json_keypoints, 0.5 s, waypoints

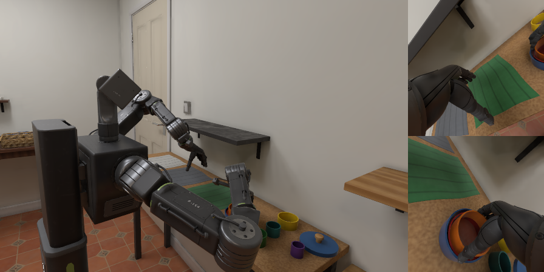R 449 -251 60, 0 0 -100, 92 39 0, 81, tips 12 -13 102, 18 88 105, 3 85 105, -10 83 103, -23 79 90. L 415 -24 171, 0 0 -100, -100 0 0, 81, tips 13 10 103, 18 -89 104, 3 -90 105, -11 -90 102, -24 -88 86. Base. Camera -204 -803 519, 63 75 -20, 77 -64 3
{"right": {"points": [449.3, -251.5, 179.9, 402.8, -270.9, 59.9, 495.3, -231.3, 59.9], "thumb": [12.2, -12.9, 102.3], "index": [18.2, 87.6, 104.6], "middle": [3.1, 85.2, 105.0], "ring": [-10.1, 83.5, 102.5], "little": [-23.2, 79.1, 89.9]}, "left": {"points": [415.0, -23.9, 291.1, 364.5, -23.6, 171.2, 465.1, -23.6, 171.0], "thumb": [12.6, 10.4, 103.3], "index": [17.7, -89.1, 104.2], "middle": [3.4, -89.6, 105.2], "ring": [-10.5, -90.1, 102.1], "little": [-23.7, -87.9, 85.7]}, "base": [0.0, 0.0, 0.000]}

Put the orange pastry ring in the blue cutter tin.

{"right": {"points": [449.4, -251.5, 176.1, 407.1, -269.5, 56.1, 491.5, -233.2, 56.1], "thumb": [13.0, -4.9, 105.4], "index": [17.2, 84.6, 105.5], "middle": [3.1, 80.3, 106.0], "ring": [-9.4, 82.8, 102.4], "little": [-23.2, 77.5, 91.0]}, "left": {"points": [414.9, -23.7, 291.2, 364.5, -23.5, 171.2, 465.1, -23.5, 171.1]}, "base": [-0.5, 0.1, 0.000]}
